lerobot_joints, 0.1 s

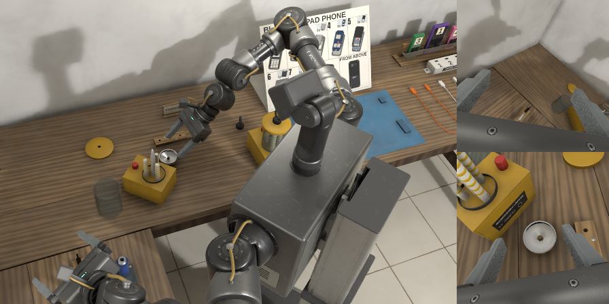R joints 92 46 -113 123 -26 -17 -87, 506 -125 77, 34 61 -71, 87 -49 -1, 76. L joints 81 124 -37 143 -47 13 -41, 335 470 414, 90 -16 -40, -8 -97 21, 110. Torso joints 674. Base. Camera -173 770 1405, 31 -56 -77, -84 -55 7
{"right_j1.pos": 92.4, "right_j2.pos": 46.4, "right_j3.pos": -112.9, "right_j4.pos": 122.7, "right_j5.pos": -25.7, "right_j6.pos": -16.5, "right_j7.pos": -86.9, "right_grip.pos": 69, "left_j1.pos": 81.2, "left_j2.pos": 124.4, "left_j3.pos": -37.2, "left_j4.pos": 142.8, "left_j5.pos": -46.8, "left_j6.pos": 13.4, "left_j7.pos": -40.7, "left_grip.pos": 100, "t1.pos": 673.7, "forward.pos": 0.0, "left.pos": 0.0, "turn_left.pos": 0.0}

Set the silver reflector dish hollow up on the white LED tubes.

{"right_j1.pos": 89.8, "right_j2.pos": 47.6, "right_j3.pos": -112.6, "right_j4.pos": 120.9, "right_j5.pos": -22.2, "right_j6.pos": -15.2, "right_j7.pos": -91.4, "right_grip.pos": 69, "left_j1.pos": 81.3, "left_j2.pos": 124.5, "left_j3.pos": -37.5, "left_j4.pos": 142.7, "left_j5.pos": -46.8, "left_j6.pos": 13.4, "left_j7.pos": -40.9, "left_grip.pos": 100, "t1.pos": 674.0, "forward.pos": 0.1, "left.pos": 0.0, "turn_left.pos": 0.0}
